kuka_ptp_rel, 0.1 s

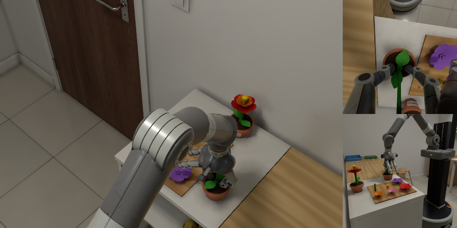R joints 9 37 11 102 -22 44 -94, 629 1 83, 7 1 -100, 0 100 0, 24, tips 0 -25 176, 30 124 157, 0 23 178, -30 124 157. Torso joints 757. Base. Camera -111 -392 1337, 52 41 -75, 61 -79 -1

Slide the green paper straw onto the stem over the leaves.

PTP_REL {A1 0.18, A2 -0.64, A3 0.13, A4 0.21, A5 0.00, A6 0.47, A7 -0.28}
